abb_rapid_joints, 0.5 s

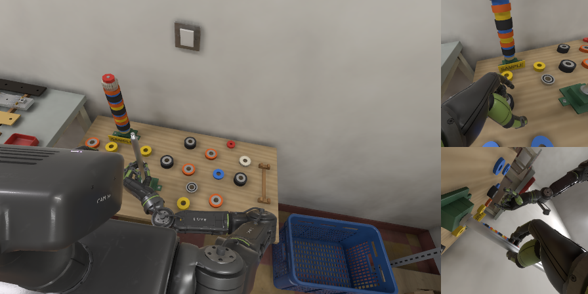R joints 41 29 -96 123 -55 -51 3, 386 67 161, 99 14 1, -14 99 2, 15, tips 16 31 124, 25 60 125, 7 61 126, -10 43 56, -22 42 51. L joints 25 78 -57 117 47 -24 67, 412 260 59, 2 -50 -87, -100 -5 1, 50, tips 15 -3 124, 15 -91 125, 6 -44 74, -10 -40 66, -21 -39 60. Torso joints 371. Base. Camera -17 -174 868, 61 -3 -79, 11 -99 13
T_ROB_R: MoveAbsJ [41.2,29.4,-96.3,122.7,-54.5,-51.0,2.7], vmax, fine, tool0;
T_ROB_R: g_MoveTo 14.9;
T_ROB_R: Set_thumb [15.8,30.7,124.2];
T_ROB_R: Set_index [24.6,60.4,125.4];
T_ROB_R: Set_middle [7.5,60.7,125.6];
T_ROB_R: Set_ring [-10.2,42.7,56.1];
T_ROB_R: Set_little [-21.8,41.6,50.9];
T_ROB_L: MoveAbsJ [25.4,77.5,-57.2,117.0,46.9,-24.0,66.6], vmax, fine, tool0;
T_ROB_L: g_MoveTo 49.6;
T_ROB_L: Set_thumb [15.5,-2.7,123.9];
T_ROB_L: Set_index [15.0,-91.0,125.0];
T_ROB_L: Set_middle [6.4,-43.7,74.2];
T_ROB_L: Set_ring [-9.9,-39.8,66.1];
T_ROB_L: Set_little [-21.3,-38.9,59.6];
Set_torso [371.3];
Set_base [0.0,0.0,0.0];

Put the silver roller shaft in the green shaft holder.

T_ROB_R: MoveAbsJ [39.1,32.4,-97.6,128.1,-53.3,-53.1,0.1], vmax, fine, tool0;
T_ROB_R: g_MoveTo 64.5;
T_ROB_R: Set_thumb [15.7,6.1,124.1];
T_ROB_R: Set_index [23.7,87.2,124.9];
T_ROB_R: Set_middle [7.5,87.2,125.1];
T_ROB_R: Set_ring [-10.2,41.1,61.8];
T_ROB_R: Set_little [-21.3,39.9,55.7];
T_ROB_L: MoveAbsJ [20.2,77.5,-51.7,114.9,35.4,-26.8,83.3], vmax, fine, tool0;
T_ROB_L: g_MoveTo 49.3;
T_ROB_L: Set_thumb [15.4,-2.9,123.9];
T_ROB_L: Set_index [15.1,-91.2,124.9];
T_ROB_L: Set_middle [6.4,-43.5,74.9];
T_ROB_L: Set_ring [-10.0,-39.9,66.4];
T_ROB_L: Set_little [-20.6,-38.9,60.0];
